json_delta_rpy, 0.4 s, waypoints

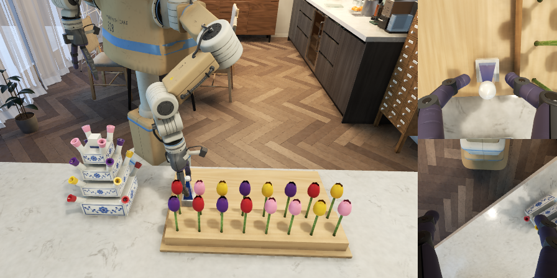R 282 37 340, 0 0 -100, 0 100 0, 126, tips 0 -74 146, 0 74 147. L 258 526 88, -11 13 -98, 75 66 0, 47, tips 0 32 146, 0 -31 147. Base. Camera 678 1019 714, -59 -57 -57, -69 73 0

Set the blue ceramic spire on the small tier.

{"right": {"position": {"x": -0.1, "y": -0.4, "z": -0.2}, "rotation": {"roll": 0.0, "pitch": -0.1, "yaw": 0.0}}, "left": {"position": {"x": -0.2, "y": -0.5, "z": -24.1}, "rotation": {"roll": -0.1, "pitch": -0.4, "yaw": 0.0}, "thumb": {"thumb_x": 0.0, "thumb_y": -0.1, "thumb_z": 0.0}, "index": {"index_x": 0.0, "index_y": 0.1, "index_z": 0.0}}, "base": {"forward": -0.1, "left": 0.0, "turn_left": 0.0}}
